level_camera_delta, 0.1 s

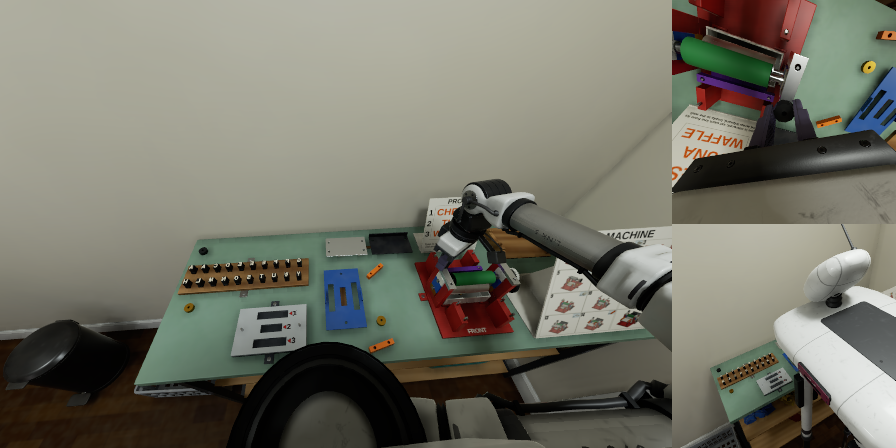R 291 507 333, 0 100 -1, -82 -1 -58, 25. Base. Camera 656, 0 73 68, 100 0 0

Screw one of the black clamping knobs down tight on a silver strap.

R500499501501475500510 B500500500
